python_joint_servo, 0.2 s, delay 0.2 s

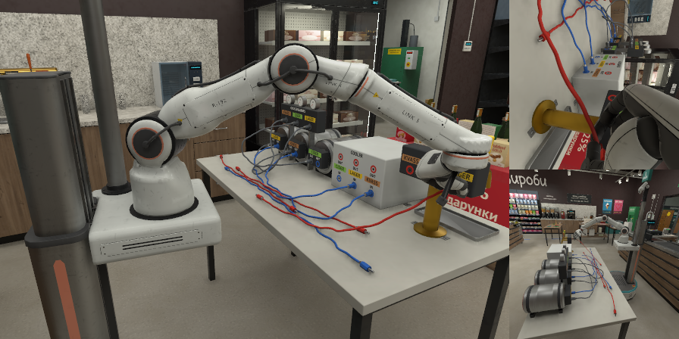R joints 24 58 62 -90 -77 26, 855 -128 983, 77 12 -63, -15 99 0, 0, tips 26 54 151, 27 76 154, 10 64 89, -14 61 80, -31 59 73. Torso joints 591. Base. Camera 41 -839 1362, 28 91 -32, 95 -30 -1
arm.servo_j([0.427, 1.005, 1.090, -1.575, -1.349, 0.458])
arm.gripper.move(0.000)
arm.move_thumb(0.026, 0.054, 0.151)
arm.move_index(0.027, 0.076, 0.154)
arm.move_middle(0.010, 0.064, 0.089)
arm.move_ring(-0.014, 0.061, 0.080)
arm.move_little(-0.031, 0.059, 0.073)
torso.move(0.591)
base.move(0.000, 0.000, 0.000)

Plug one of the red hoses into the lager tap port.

arm.servo_j([0.415, 1.054, 0.988, -1.587, -1.356, 0.516])
arm.move_thumb(0.029, 0.081, 0.139)
arm.move_index(0.032, 0.050, 0.140)
arm.move_middle(0.010, 0.064, 0.090)
arm.move_ring(-0.015, 0.060, 0.080)
arm.move_little(-0.030, 0.059, 0.073)
